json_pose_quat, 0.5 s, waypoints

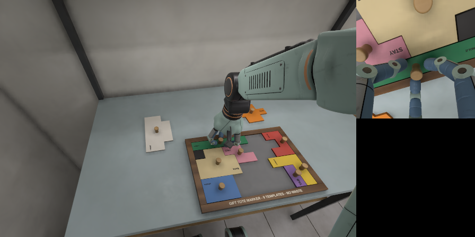R 400 -21 31, 4 1 -100, 78 63 4, 30, tips 0 -23 146, 20 12 146, -20 11 146. Base. Camera 81 196 528, 67 -12 -73, -17 -99 0
{"arm": {"position": [0.400, -0.021, 0.031], "rotation": [0.017, 0.431, 0.902, 0.015], "gripper": 0.030, "thumb": [0.000, -0.023, 0.146], "index": [0.020, 0.012, 0.146], "middle": [-0.020, 0.011, 0.146]}, "base": [0.000, 0.000, 0.000]}

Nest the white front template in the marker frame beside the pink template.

{"arm": {"position": [0.414, 0.010, 0.078], "rotation": [0.135, 0.450, 0.878, 0.087], "gripper": 0.033, "thumb": [0.000, -0.025, 0.147], "middle": [-0.021, 0.012, 0.147]}}
